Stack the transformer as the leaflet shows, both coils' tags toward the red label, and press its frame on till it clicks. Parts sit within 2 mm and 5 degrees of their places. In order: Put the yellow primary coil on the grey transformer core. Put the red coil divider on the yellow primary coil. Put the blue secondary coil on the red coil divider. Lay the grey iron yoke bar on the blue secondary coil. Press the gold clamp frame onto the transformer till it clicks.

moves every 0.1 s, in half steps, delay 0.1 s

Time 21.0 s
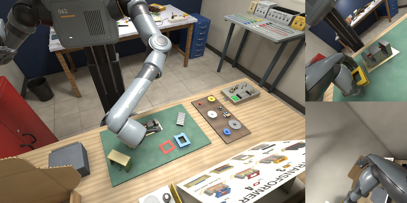C546 R391560342586514450448519417096t517487622i529606623m506607625r482607621e305599433 L474655344499600500543500410052t516487623i527419625m506419624r487460560e504582400

L502466500r500499497
L508438503e531470506
L518422513500502500500e545462512
L541424530
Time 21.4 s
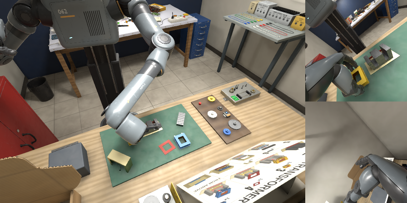C546 R391560342586514450448519417096t517487622i529606623m506607625r482607621e305599433 L475646345500600500543500410052t517487623i527419625m506419624r487459557e510576402

L563440544500504500500r500499499e572462541
L571468547502504500500e564460542
L563494544502504500500e548476539
L547510533e531494530
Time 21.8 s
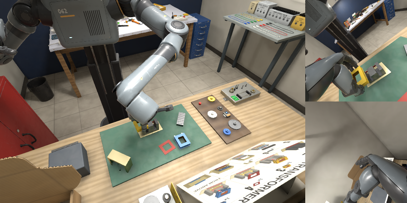C546 R391560342586514450448519416096t517487622i529606623m506607625r482607621e305599433 L488636354500600499541499409052t517487623i527419625m506419624r486458556e524569411

L529516519502502500500e517502521
L514514511e505504507
L506510503
L500506500
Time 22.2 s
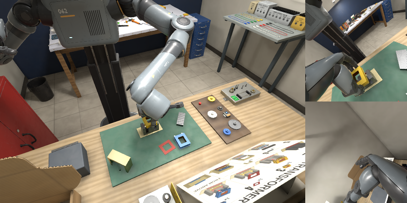C546 R391560342586514450448519417096t517487622i529606623m506607625r482607621e305598433 L494639358499600500540500408052t517487623i527419625m506419624r486458556e526570414

hold
hold
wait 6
L500502502
L499504504502502500500
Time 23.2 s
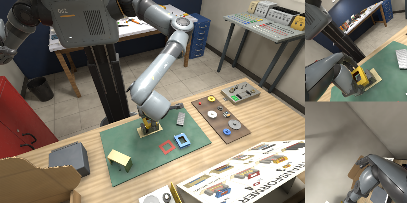C546 R391560342586514450448519417096t517487622i529606623m506607625r482607621e305598433 L494640357499600500540500408052t517487623i527419625m506419624r486458556e526570413

L500506502
L500506500
L500508500
L498510502
